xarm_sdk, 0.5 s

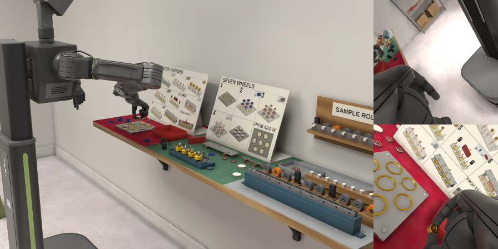R 448 -80 82, 1 0 -100, 99 14 1, 4, tips 14 26 91, 16 48 92, 6 37 56, -8 35 50, -18 34 45. L 312 357 78, 0 0 -100, 14 99 0, 18, tips 13 -18 104, 13 -61 106, 6 -37 62, -8 -34 55, -18 -33 50. Base. Camera -619 -1915 640, 57 78 -27, 81 -59 1
right.set_servo_cartesian([448.4, -80.4, 82.1, 179.6, -0.1, 98.0])
right.set_gripper_position(44)
right.move_thumb(14.4, 25.9, 90.7)
right.move_index(15.6, 48.2, 92.1)
right.move_middle(5.7, 37.3, 56.1)
right.move_ring(-8.2, 35.3, 49.6)
right.move_little(-18.0, 33.7, 44.9)
left.set_servo_cartesian([312.2, 357.1, 77.5, -180.0, -0.1, 171.8])
left.set_gripper_position(191)
left.move_thumb(12.7, -18.1, 104.3)
left.move_index(12.6, -60.8, 105.6)
left.move_middle(5.6, -36.8, 62.2)
left.move_ring(-8.1, -33.7, 55.2)
left.move_little(-17.6, -32.9, 50.2)
base.move(0.0, 0.0, 0.0)

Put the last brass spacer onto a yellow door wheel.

right.set_servo_cartesian([443.2, -231.4, 97.0, 180.1, -0.3, 87.2])
right.set_gripper_position(6)
right.move_thumb(14.8, 29.8, 89.4)
right.move_index(15.7, 44.9, 90.9)
right.move_middle(5.7, 37.3, 56.0)
right.move_ring(-8.3, 34.5, 50.2)
right.move_little(-17.9, 33.7, 44.8)
left.set_servo_cartesian([312.3, 357.2, 77.6, -180.2, -0.1, 171.8])
left.set_gripper_position(188)
left.move_thumb(12.9, -17.9, 104.6)
left.move_index(12.5, -60.5, 105.4)
left.move_middle(5.6, -36.8, 62.4)
left.move_ring(-8.1, -33.9, 54.4)
left.move_little(-17.4, -32.9, 50.4)
base.move(-0.1, 0.0, 0.0)
